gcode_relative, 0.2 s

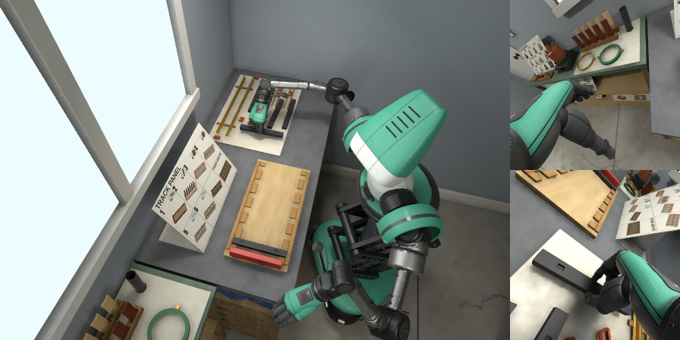R 477 -490 847, 1 0 -100, 41 91 0, 10, tips 15 28 124, 16 63 125, 7 44 65, -9 41 58, -21 40 52. L 515 386 1026, 1 -1 -100, -99 -17 -1, 96, tips 15 12 123, 21 -106 124, 4 -106 125, -13 -107 122, -28 -104 102. Base. Camera 662 646 2046, -8 -60 -80, -99 14 0

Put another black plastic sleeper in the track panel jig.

T1 G91 G1 X0.0 Y0.0 Z0.0 A0.0 B0.0 C0.0 S0.0
T1 M100 (middle) 0.0 0.5 -1.5
T1 M100 (ring) -0.9 0.7 -0.3
